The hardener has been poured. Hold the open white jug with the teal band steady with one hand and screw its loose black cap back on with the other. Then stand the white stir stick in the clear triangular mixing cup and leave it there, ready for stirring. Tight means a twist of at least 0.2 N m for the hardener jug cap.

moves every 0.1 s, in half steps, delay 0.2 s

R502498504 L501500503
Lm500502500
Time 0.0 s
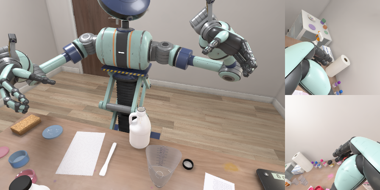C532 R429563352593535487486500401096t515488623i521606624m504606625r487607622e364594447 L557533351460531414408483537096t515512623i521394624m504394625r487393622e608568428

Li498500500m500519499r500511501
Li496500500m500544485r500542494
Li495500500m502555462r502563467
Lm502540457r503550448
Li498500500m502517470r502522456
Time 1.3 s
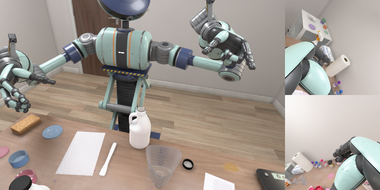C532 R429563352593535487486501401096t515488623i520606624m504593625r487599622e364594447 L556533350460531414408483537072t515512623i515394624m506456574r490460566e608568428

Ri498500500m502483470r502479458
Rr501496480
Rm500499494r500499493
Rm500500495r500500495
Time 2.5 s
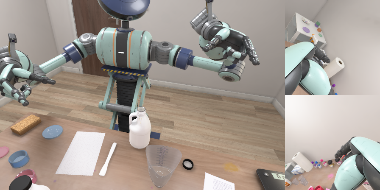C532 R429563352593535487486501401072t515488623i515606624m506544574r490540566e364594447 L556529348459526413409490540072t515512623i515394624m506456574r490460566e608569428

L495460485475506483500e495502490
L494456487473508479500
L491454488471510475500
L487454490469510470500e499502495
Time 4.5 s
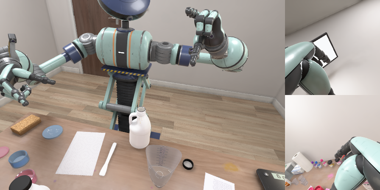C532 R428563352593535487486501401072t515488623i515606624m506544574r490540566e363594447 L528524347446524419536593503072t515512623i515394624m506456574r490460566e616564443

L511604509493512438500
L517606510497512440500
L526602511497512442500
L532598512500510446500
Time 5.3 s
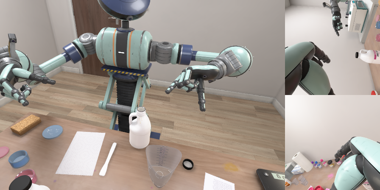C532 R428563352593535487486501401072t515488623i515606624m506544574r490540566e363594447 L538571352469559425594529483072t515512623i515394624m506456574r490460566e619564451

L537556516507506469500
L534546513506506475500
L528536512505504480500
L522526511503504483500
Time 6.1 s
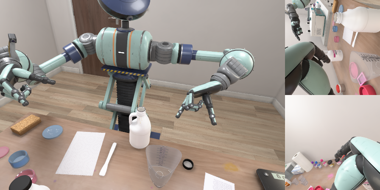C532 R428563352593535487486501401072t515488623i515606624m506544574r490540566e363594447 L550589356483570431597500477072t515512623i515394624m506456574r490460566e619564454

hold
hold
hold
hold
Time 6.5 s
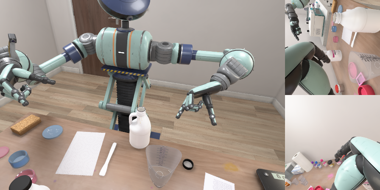C532 R428563352593535487486501401072t515488623i515606624m506544574r490540566e363594447 L550589356484571431597500477072t515512623i515394624m506456574r490460566e619564454

L501498505e496512476
Le496512476
L502498504
hold
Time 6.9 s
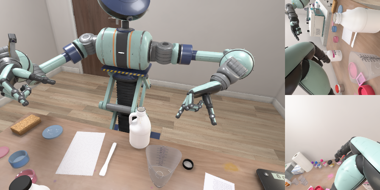C532 R428563352593535487486501401072t515488623i515606624m506544574r490540566e363595447 L550589357484571431597500477072t515512623i515394624m506456574r490460566e619565454

hold
R513492506507494488500t500501500i500499500 L504538516t500499500i500501500
R525486508516490474500t500504501i500496501 L509576531t500496501i500504501
R532484510517488468500t500507501i500493501 L513592536t500493501i500507501
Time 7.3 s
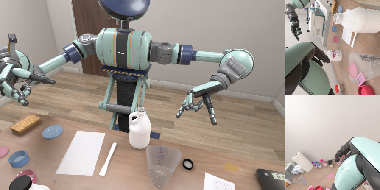C532 R429562352593535488487501401072t515488623i515605624m506544574r490540566e363594447 L550589357484570431597500477072t515512623i515395624m506456574r490460566e619565454

R530484511517488468500t500509501i500491501 L511590532t500491501i500509501
R529484510517486468500t500511501i500490501 L507594523501500498500t500489501i500510501
R527484509519486469500t500511500i500490500 L504596509t500489500i500510500
R528486508519488469500t500511500i500490500 L500592496t500489500i500505500
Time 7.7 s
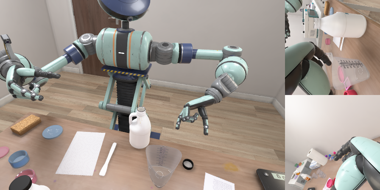C532 R435558354599513500498516401058t515497624i516596625m506544574r490540566e367597445 L552609364483571431597500477058t515503624i515404625m506456574r490460566e621563461

R530486509519488469500t500503500i500496500 L498586487t500496500i500504500
R527484509519488469500t501517499i501482499m500500498r500500498 L499572486t500496500i500505500
R524484507518488471500t500502500i500497500m501500500r500500501 L499554490t500492500i500510500m500500499r500500499
R515490507510492483500t500505500i500495500m501500500r500500501 L500528496t499500500i500501500m501500500r500499500
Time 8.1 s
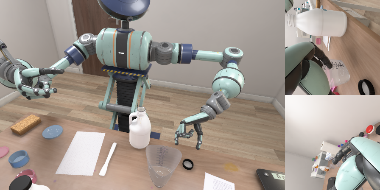C532 R441555356599489510513528405043t515507625i516586625m506544574r490540566e372601442 L551628363483571432597500476044t515493625i516412625m506456574r490460566e620565457

Rt499495500i499507500m500500501r500500501 Lt500499500i500502500m501500500
R500498504500500500500 L501498503t500502500i500498500m500500501
R500498504 Lm499500500
L503504502
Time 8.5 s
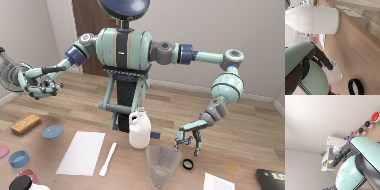C532 R444553356597478513520533408036t515512625i515581625m507544574r490540566e375603440 L551634361483571432597500476039t515490625i515417625m507456574r490459566e619567454

L515526495
L525548489500498500500r500501500
L521548485
L509536485
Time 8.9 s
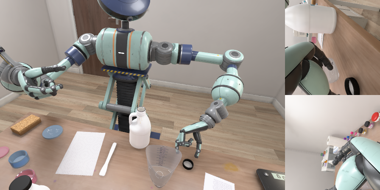C532 R443553357597478513520533408039t515510624i515583625m506544574r490540566e375603441 L554639360483571432597500476039t515490625i515416625m506456574r490459566e619568452

L501526487
L497520489
L497512493
Li500499500
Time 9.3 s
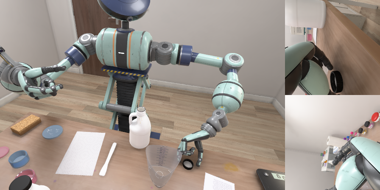C532 R443553356597478513520533408039t515510624i515583625m506544574r490540566e375603441 L554645357483571431597500477039t515490625i515416625m506456574r490460566e618570448

L502504501i500499500
hold
Lt502499500i500502500
Lt502496500i501505500
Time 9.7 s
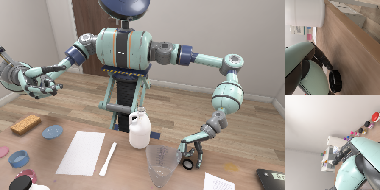C532 R443553357597478513520533408039t515510624i515583625m506544574r490540566e375603441 L554645356483571431597500477040t513491624i515416625m506456574r490460566e617571447

hold
Li501505500
Lt502496500i501505500
Li501505500
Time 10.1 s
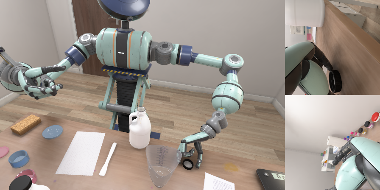C532 R443553357597478513520533408039t515510624i515583625m506544574r490540566e375603441 L554645356483571431597500477037t513489624i514418625m506456574r490460566e617571447

Lt502496500i501505500
Lt502496500i501505500
Lt502496500
Lt502496500i501505500
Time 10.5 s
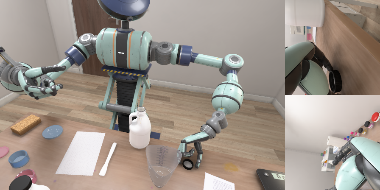C532 R443553357597478513520533408039t515510624i515583625m506544574r490540566e375603441 L554645356483571431597500477034t513487624i514420625m506457574r490460566e617571447

Lt502496500
Lt502496500i501505500
Lt502496500
Lt501496500i500505500
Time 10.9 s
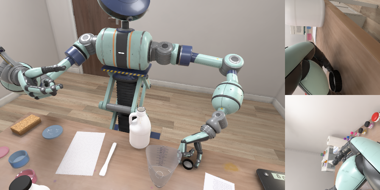C532 R443553357597478513520533408039t515510624i515583625m506544574r490540566e375603441 L554645356483571431597501477030t513484624i515422625m506457574r490460566e617571447

Lt501496500
Lt502496500i501505500
Lt502496500i501506500
Lt502495500
Li501506500
Li501506499
Lt502490498i502512498m500500498r500499498
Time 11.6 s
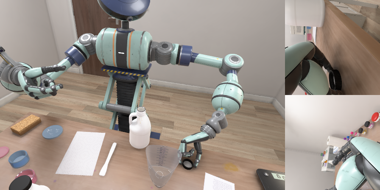C532 R443553357597478513520533408039t515510624i515583625m506544574r490540566e375603441 L554645356483571431597501477024t513479624i514425626m506457574r490460566e617571447

Lt503484496i503518496m500500497r500500497
R503498502501500498500 L503500502t503483496i503518496m500500497r500500497
R510492503510494487500 L504482505t503484496i503520495m500500497r500500497
R517486506516488477500 L505456508i502519496m500500497r500500497
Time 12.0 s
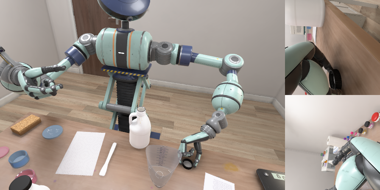C532 R443553357597478513520533408039t515510624i515583625m506544574r490540566e375603441 L554645356483571431597501477021t514477624i515426625m506457571r490460564e617571447

R519482507519486472500 L503424511503500502500t501486497i501516497m501500497r500500497
R519480507522486471500 L503408511508500507500t500491499i501510499m501500497r500500497
R519482507522486471500 L503410507517498515500t500493499i501508499m500500497r500499497
R521484508522486471500 L503422499524498522500t500491498i502510498m500500497r500499497
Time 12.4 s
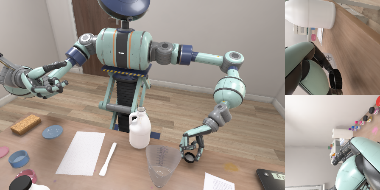C532 R446549357590461517534539414039t515510624i515583625m506544574r490540566e379605439 L555634357483572433597502477022t515478624i515427625m506457568r490460560e619568451

R520484505522486471500 L505428496528498524500t500488498i501512498
R519484504521486473500 L502430497527496525500t500490498i501510498m500499498r500499498
R517484506521484473500 L501430498527496525500t501491499i501508499
R516486505523484474500 L501432498528498524500m500499499r500498500
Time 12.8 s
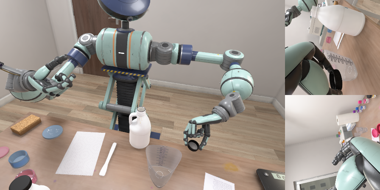C532 R450545358578440518551544426039t515510624i515583625m506544574r490540566e385609437 L555618357473580446596520481022t514479624i515427625m507457564r490459557e619567452

R517488503524486475500 L502432497528498524500r500499500
R516488500524486475500e525504489 L502434497528496524500
R513488501524484475500e517498491 L498434496528496524500
R512488503526484476500 L491436495527496525500
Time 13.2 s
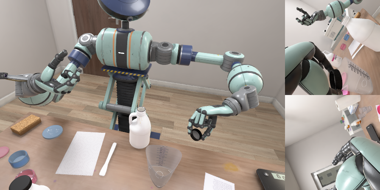C532 R453542358561422513569544443039t515510624i515583625m506544574r490540566e391613436 L555602356459584464591541492023t514479624i515427626m507455563r490457556e618567448

R513490501525484478500 L484440492527496525500
R514490499525484478500 L477444491528498524500
R514490497528486477500 L471446487528498524500
R513492498527486479500e520502491 L464448485526496523500e475504445
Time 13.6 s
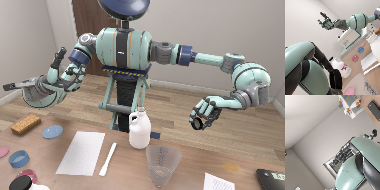C532 R455539357547412505581541458039t515510624i515583625m506544574r490540566e393614436 L552590355447582477583555504023t514479624i515427626m507455563r490457556e617567445

R513494498527484479500e527506493 L455450485525496524500e473502444
R511494497527484479500e530508493 L449452483527496525500
R514496497527484479500 L441460481529496525500
R515498495529482480500 L435462477528496524500
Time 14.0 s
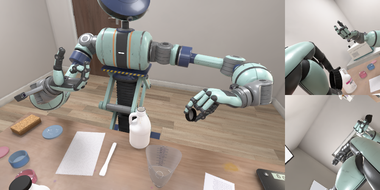C532 R457538355532406491591533476039t515510624i515583625m506544574r490540566e397616436 L542579352434574492573566518023t514479624i515427626m507455563r490457556e614568437

R513498494529482480500 L429462474526496523500
R512498496527484482500 L428462475526496523500i501509498
R514500497527484482500 L427462477527496525500
R515500495529482483500 L426464476527494525500t501489498i501511498
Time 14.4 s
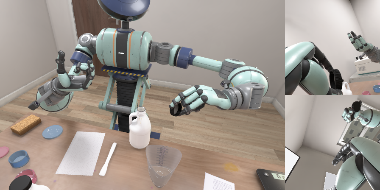C532 R459538352520406474597522494039t515510624i515583625m506544574r490540566e401618436 L528571346422563504560572535023t514479624i515427626m507455563r490457556e609569428

R516502493529482483500 L426466476528494524500t501487497i501512498e455502443
R515502495529484483500 L426466476528496524500t501485497i501514497
R516504496529484483500 L426464476528496524500t501484496i502516496
R518504494528482484500 L427464477528496524500t501483496i502518496
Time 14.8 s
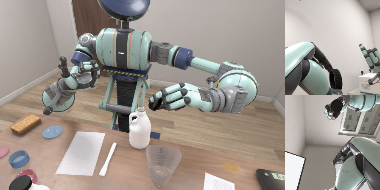C532 R462539350512411456599509510039t515510624i515583625m506544574r490540566e403619436 L511563341412547513546572552022t514478624i515427625m507455563r490457556e602569420

R518504494528482484500 L431466479526496523500
R518506494528482484500 L436470482524496522500
R518508497530482485500 L447476484519496519500
R519508500530482485500 L460480490515496514500
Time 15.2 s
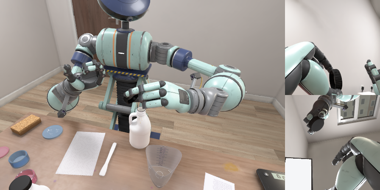C532 R465540347509421439597493523039t515510624i515583625m506544574r490540566e404619436 L495555335406528518533566567022t514478624i515427625m507455563r490457556e594570411

R519508504530482485500 L479486497t501488498i501512498m500499499
R517510506530482485500 Lt501493499i501508499
R518510509530482485500
R517512510530482485500 Lm500501501
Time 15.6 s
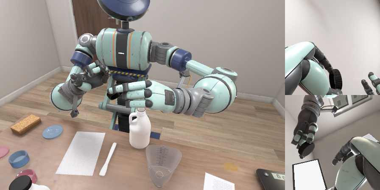C532 R470544346510438422590473533039t515510624i515583625m506544574r490540566e402619436 L488551333404519518526562574023t514478624i515427625m507455562r490457556e589571407

R517514515531482488500 L501500503
R516516519531482488500
R515516521529482487500
R516518524532480486500
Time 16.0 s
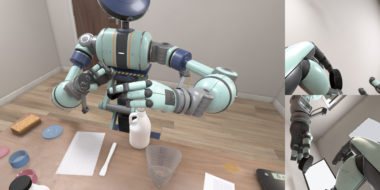C532 R473548348516456412582457537039t515510624i515583625m506544574r490540566e399618437 L488552333404519518526562574023t514479624i515427625m507456563r490457556e589571407

R516516524531480488500
R518516520531482488500
R520514505528484489500
R524508487524484491500
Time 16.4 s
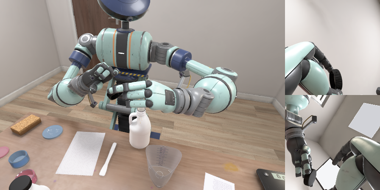C532 R477553352526475407572440536039t515510624i515583625m506544574r490540566e395617438 L488552333404519518526562574023t514479624i515427625m507456563r490457556e589571407

R525498466513490494500
R521494457 L501498503
R513494471
hold
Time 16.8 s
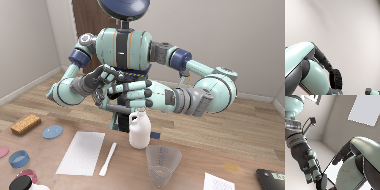C532 R482554346532484407566433534039t515510624i515583625m506544574r490540566e397614435 L488552333404519518526562574023t514479624i515427625m507456563r490457556e589571407

hold
hold
hold
hold
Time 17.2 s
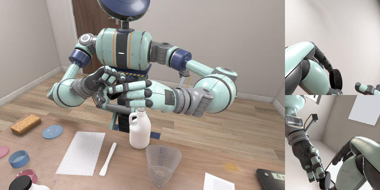C532 R483554344532484407566433534039t515510624i515583625m506544574r490540566e399613433 L488552333404519518526562574023t514479624i515427625m507456563r490457556e589571407

hold
R501496505
hold
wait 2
R508490484
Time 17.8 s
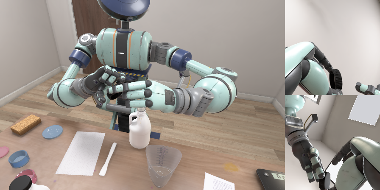C532 R483553344531484406566433534039t515510624i515583625m506544574r490540566e399613433 L488552333404519518526562574023t514479624i515427625m507456563r490457556e589571407

R513480466501500498500
R513480466
R511484474
R508488479
